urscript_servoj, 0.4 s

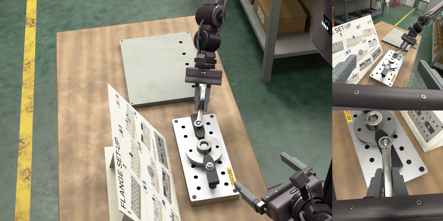R joints 64 80 -109 116 -13 3 -127, 407 -209 62, 36 59 -72, 85 -52 0, 16. L joints 44 75 -37 89 -66 58 -140, 491 271 340, 11 -95 -28, -98 -15 13, 110. Torso joints 843. Base. Camera 901 826 1208, -24 -66 -71, -93 38 -4
servoj([1.1168, 1.4020, -1.8974, 2.0161, -0.2277, 0.0603, -2.2141]) # right
rq_move(217) # right
servoj([0.7678, 1.3040, -0.6481, 1.5596, -1.1538, 1.0126, -2.4456]) # left
rq_move(0) # left
set_torso([0.843])
set_base([0.000, 0.000, 0.0000])

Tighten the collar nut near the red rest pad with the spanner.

servoj([0.9829, 1.4093, -1.9346, 2.1903, 0.0506, -0.3257, -2.0634]) # right
rq_move(255) # right
servoj([0.7704, 1.3021, -0.6501, 1.5570, -1.1557, 1.0117, -2.4470]) # left
set_base([0.000, 0.000, 0.0003])
